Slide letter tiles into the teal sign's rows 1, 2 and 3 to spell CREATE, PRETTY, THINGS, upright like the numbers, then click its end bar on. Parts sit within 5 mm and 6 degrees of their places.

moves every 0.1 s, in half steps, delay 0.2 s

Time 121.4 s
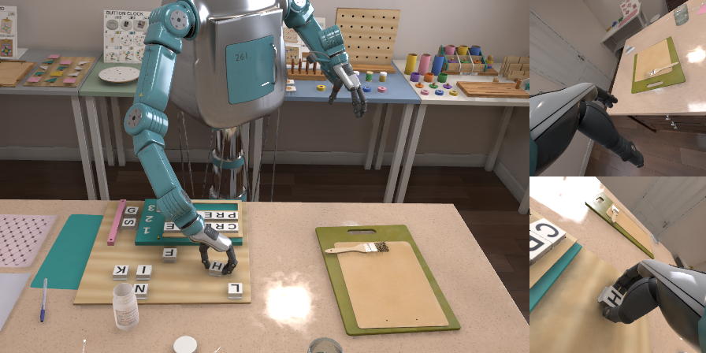C533 R481737504500600500598500480034t515522625i521571625m504571625e427663565 L575671621500600500433500574096t515512623i521394624m504394625e576666695

R493456506499498498500t501515496i500491498
R486452516t501514497i500490498m500493498
R461462539500496500500t500511497i500492498m500494498
R436478563500492500500t500510498i500493499
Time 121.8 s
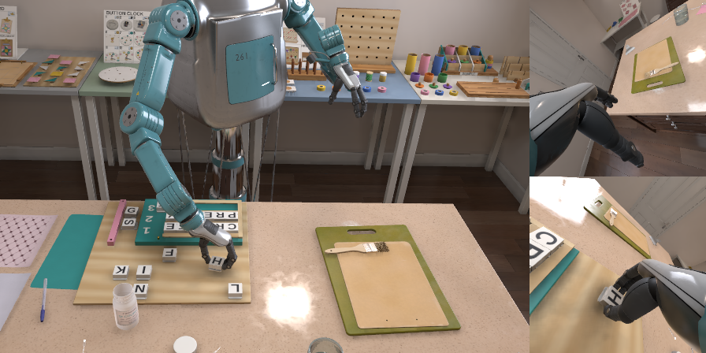C533 R480730505500600500598500481031t516525624i521570625m504570625e420662566 L575671621500600500433500574096t515512623i521394624m504394625e576666695

R415492585502490499500t500509498i500494499m500495499
R404498596502488499500t500509498m500496499
R400502599502488499500t500508499i500495499
R399502602502488499500t500507499
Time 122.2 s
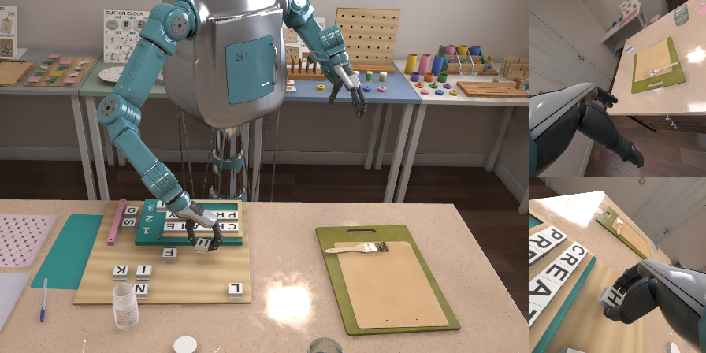C533 R468726516500600499599500485031t515524624i521570625m504570625e404661573 L575671621500600500433500574096t515512623i521394624m504394625e576666695

R399502602500488500500i499496499m500497499
R399502602500488500500t501507499
R397502602502488499500t501506499i500497499
R398502600502488501500
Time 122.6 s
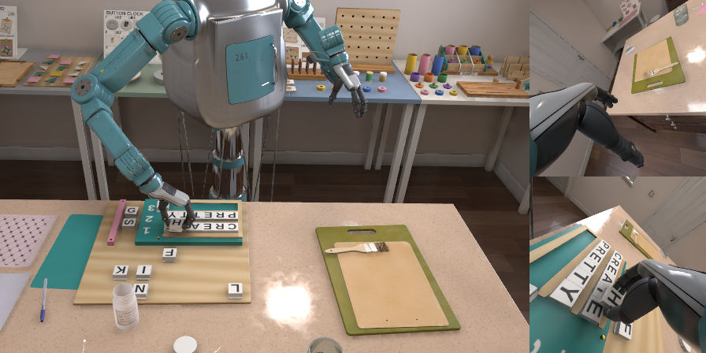C533 R447726537500600499600500494032t515523624i521570625m504570625e383653589 L575671621500600500433500574096t515512623i521394624m504394625e576666695

R408504589501488502500t500506499e470472591
R423506575500490500500t500507499e491494589
R447508549t500508498i500496499e504510567
R472510526502498501500e508514537
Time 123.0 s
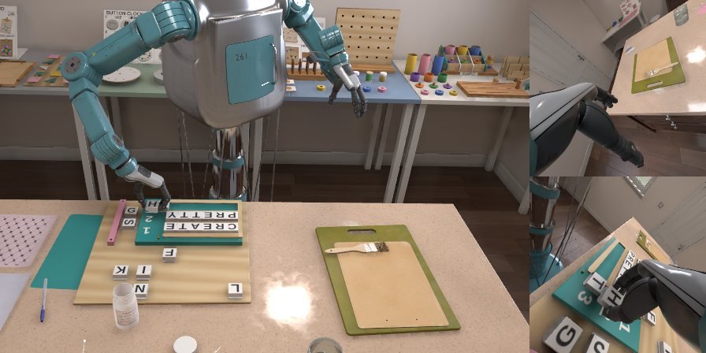C533 R427726558500600500600500503032t516523625i521570625m504570625e373645609 L574670621500600500433500574096t515512623i521394624m504394625e576666695

R488510509e510514516
Rt500509498i499495499m500496499e511514510
R500504500t500511498i499493499
Rt500512498m500495499
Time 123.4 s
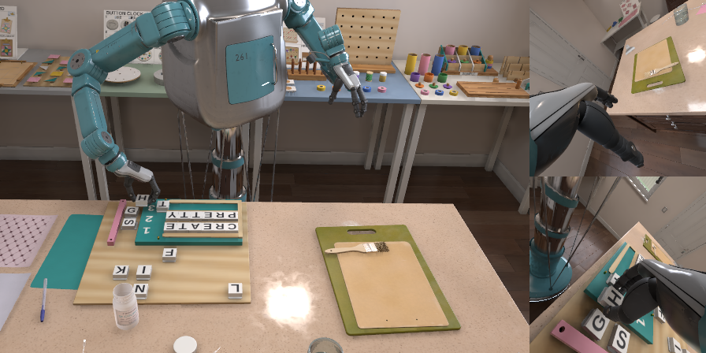C533 R419727565500600500600500505032t516523624i521570625m504570625e374647619 L575670621500600500433500574096t515512623i521394624m504394625e576666695

hold
Rt501511498
Rt501509498i500495499m501496499
R500502500500498500500t500507499i500496499m500497499
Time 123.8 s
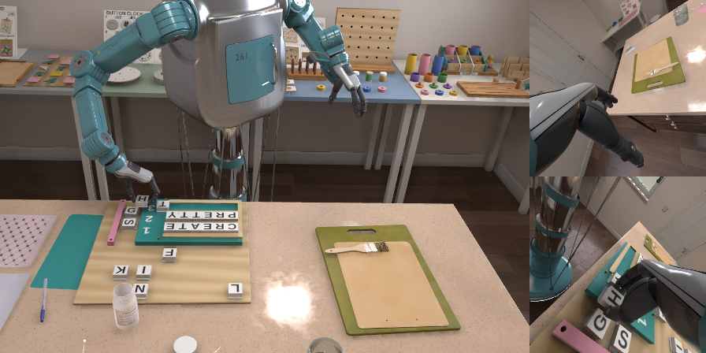C533 R419728565500600500600500505031t515524624i521570625m504570625e375648620 L575671621500600500433500574096t515512623i521394624m504394625e576666695

R500508500t500506499i500497499m500498499
R500516500500498500500t500505499
R499524498
R504522499500498500500t500507499
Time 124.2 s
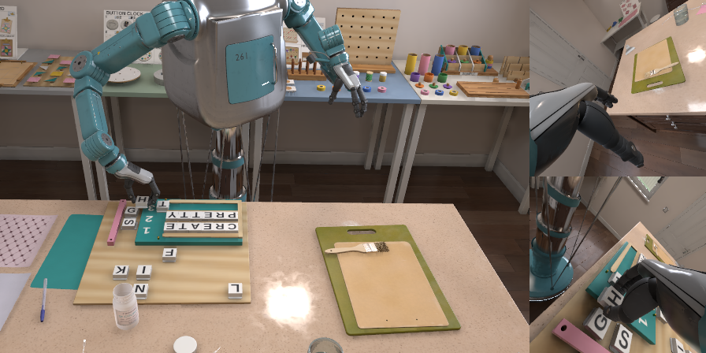C533 R419729565500600500600500507032t516523624i521570625m504570625e376649619 L575671621500600500433500574096t515512623i521394624m504394625e576666695

R510512499t500509498i500495499m500497499
R523504502t500510498m500496499
R538502502
R549502504
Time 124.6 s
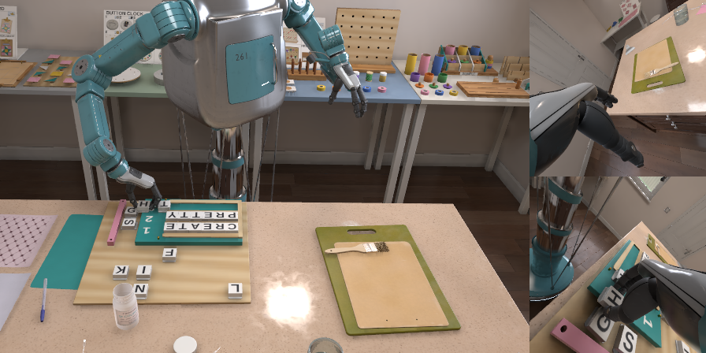C533 R422733565500600500600500507031t515523624i521570625m504570625e377651618 L574671621500600500433500574096t515512623i521394624m504394625e576666695

R554500502i500495499
R546500502
R530500502
R517500502
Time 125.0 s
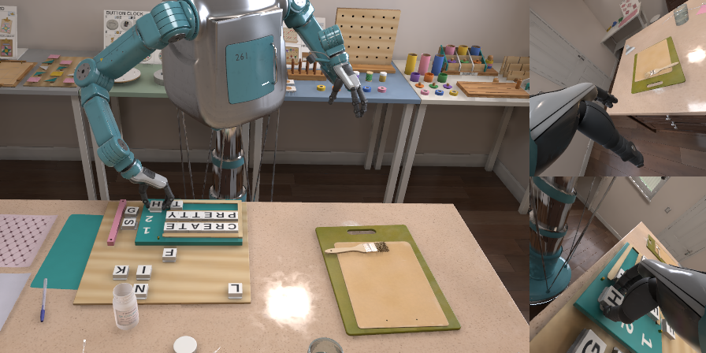C533 R432733565500600500600500508031t515523624i521570625m504569625e379654616 L575671621500600500432500574096t515512623i521394624m504394625e576666695

hold
hold
hold
hold
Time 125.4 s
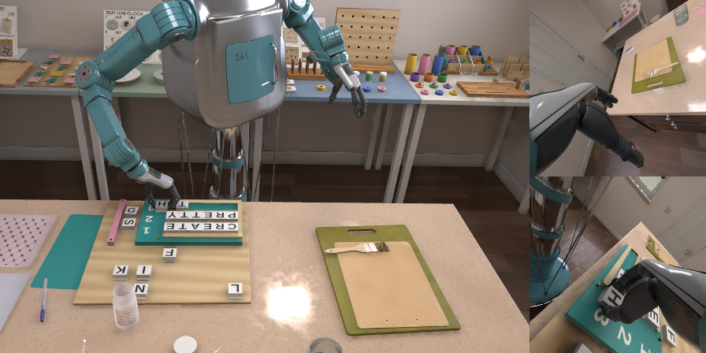C533 R434733566500600500600500508031t515523624i521570625m504570625e379654616 L575671621500600500433500574096t515512623i521394624m504394625e576666695

R502502499t500505499i500497499m500498499
R504502501t500501500i500499500m500499500
R506500500t500499500i500501500m500501500
R506500500t500499500i500502500m500502500
R504492499t500498500i500503500m500503500
R502482499t500498500i500503500m500503500
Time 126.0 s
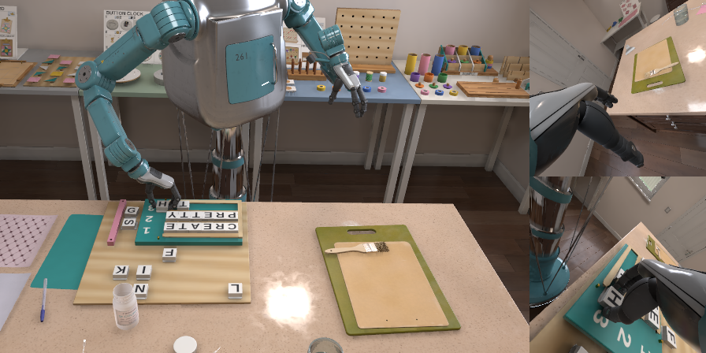C533 R435733566500600500600500507034t515521625i521571625m504571625e380655616 L575671621500600500433500574096t515512623i521394624m504394625e576666695

R500470492500506500500t500496500i500505500m500505500
R499464480500514500500i500503500
R498472447498536501500i500502500
R496488416500556500500
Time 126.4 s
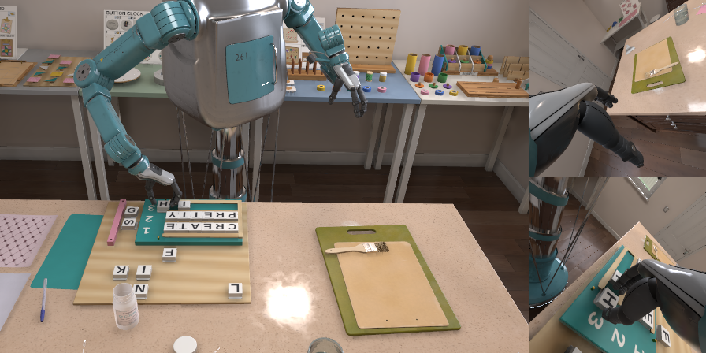C533 R435727564500600500600500503043t515518625i521576625m504576625e378653616 L575671621500600500433500574096t515512623i521394624m504394625e576666695

R497498389500574500500
R496500371500586500500
R495498365498592501500e557558472
R494498363498592501500e574566468
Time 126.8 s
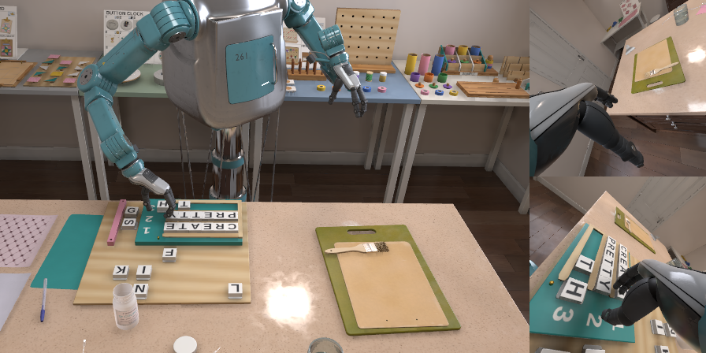C533 R434726542500600501589501454044t515517624i521576625m504576625e384659613 L574671621500600500432500574096t515512623i521394624m504394625e576666695

R495502365498592501500
R497504366498592501500
R496512379498584501500
R497518397499570502500
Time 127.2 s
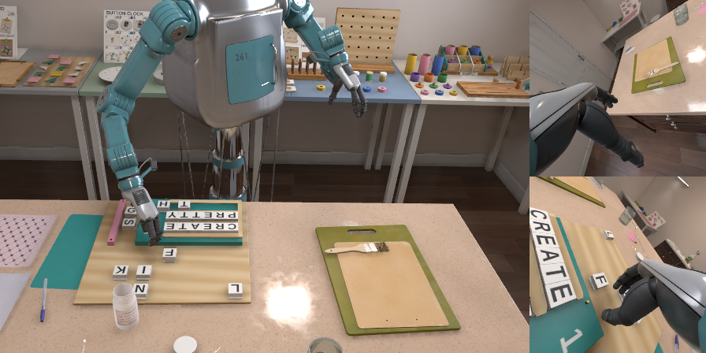C533 R433726517500600501549501413044t515517624i521576625m504576625e396669606 L574670621500600500432500574096t515512623i521394624m504394625e576666695

R498522432499546502500
R501520465499524502500
R499516488499510502500
R499510496
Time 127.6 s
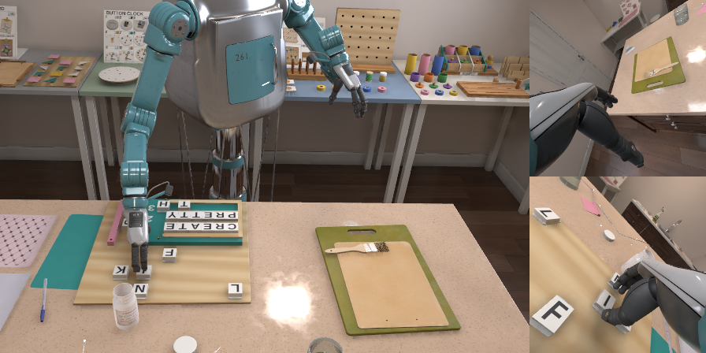C533 R433730498501600501506501400044t515517624i521576625m504576625e417676592 L575671621500600500433500574096t515512623i521394624m504394625e576666695

R500504500498500501500
hold
hold
hold
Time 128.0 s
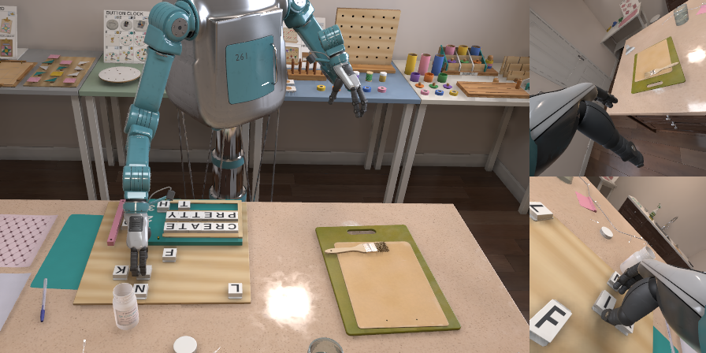C533 R433731498500600500505500400044t515517624i521576625m504576625e418677592 L575671621500600500433500574096t515512623i521394624m504394625e576666695

R500514500t500503500
R502526499t500507499i500497500m501498500
R502528499t500502500i500500501m501500500
R500522500t500499500i500500501m500499500
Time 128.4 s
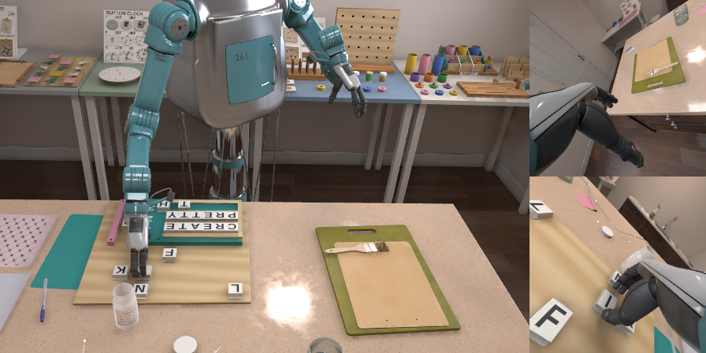C533 R433733498500600500505500400043t515519624i521576625m504576625e418677592 L575671621500600500433500574096t515512623i521394624m504394625e576666695

hold
Rt500498500i500499500
R500500500
hold
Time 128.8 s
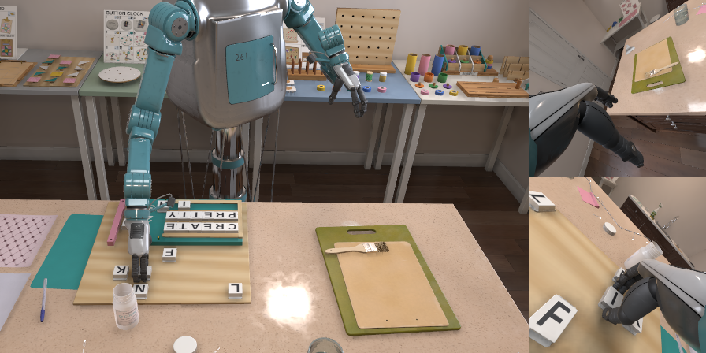C533 R433737498500600500505500400041t515519624i521575626m504575625e419677592 L575671621500600500433500574096t515512623i521394624m504394625e576666695

hold
R498500501t500505500i500494500m500495500
R496500499
Rm500495500
R500496500t500504499i500496499m500499500
R500484500t501513498i500491498m500497499
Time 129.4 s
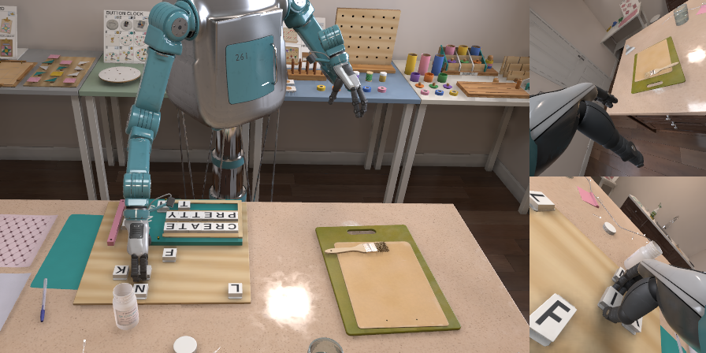C533 R432737498500600500505500400034t515522624i521571626m504571625e419677592 L575671621500600500433500574096t515512623i521394624m504394625e576666695

R501470502t502519495i500488496m500495498
R498456509t501516496i500489497m500496498
R497452521t501515497m500495499
R493462552t501513497i499490498
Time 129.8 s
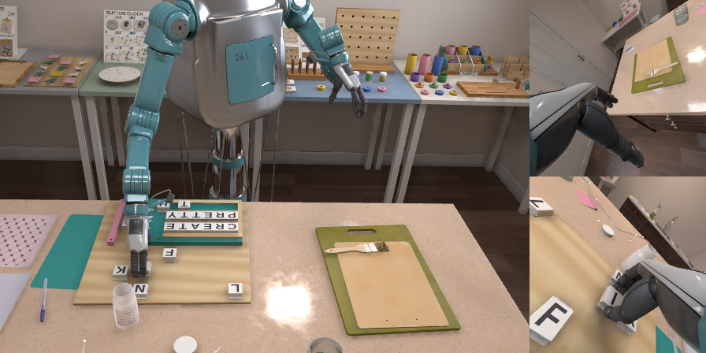C533 R433732498500600500505500400031t515524624i521569625m504570625e418677592 L575671621500600500433500574096t515512623i521394624m504394625e576666695

R491478583500498500500
R488492611t501512498i499491498m500496499
R484500626t501510498i500492498m501497499e459490619
R484502633t501509498i500493498e437468620
